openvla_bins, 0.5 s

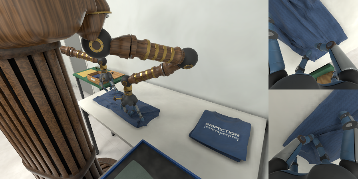R -28 189 1062, 8 88 47, 70 -39 60, 0, tips 0 -8 180, 115 0 177, 0 11 180, -127 0 173. L -252 -3 1307, 11 87 48, -70 41 -58, 20, tips 0 20 179, 146 0 158, 0 -20 179, -146 0 157. Base. Camera 694, -8 -88 -47

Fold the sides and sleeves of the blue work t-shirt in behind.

128 128 128 128 128 128 0 128 128 128 128 128 128 128 128 128 128 128 128 132 126 144 127 119 124 44 128 133 127 128 128 128 128 122 128 128 128 128 128 128 128
